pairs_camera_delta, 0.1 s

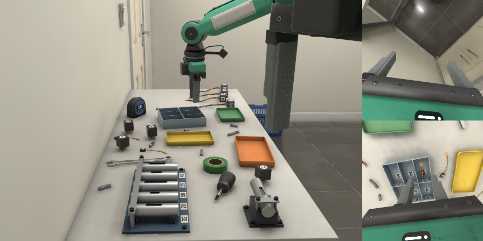R 44 -78 1178, 0 94 34, 19 34 -92, 37. L 115 13 259, 0 94 34, 52 29 -81, 110. Camera 423, 0 -94 -34

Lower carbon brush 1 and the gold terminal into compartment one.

R: position x=+0 y=-31 z=-12 rotation rx=-0.6 ry=+0.0 rz=-0.1 grip=+22 | L: position x=+0 y=+0 z=+0
